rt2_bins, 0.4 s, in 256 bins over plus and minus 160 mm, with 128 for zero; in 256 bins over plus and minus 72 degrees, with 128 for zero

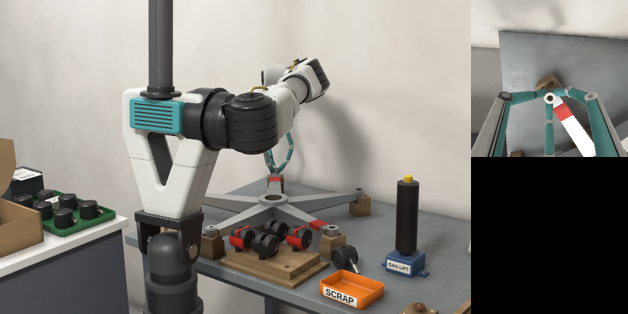R 688 103 88, -2 0 -100, -57 -82 1, 11, tips 0 -10 199, 10 6 199, -11 7 199. Base. Camera -1116 -919 727, 81 52 -28, 54 -84 -4

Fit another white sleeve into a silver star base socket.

0 128 128 128 128 128 128 239 128 119 130 140 135 132 116 134 132 128 128 128
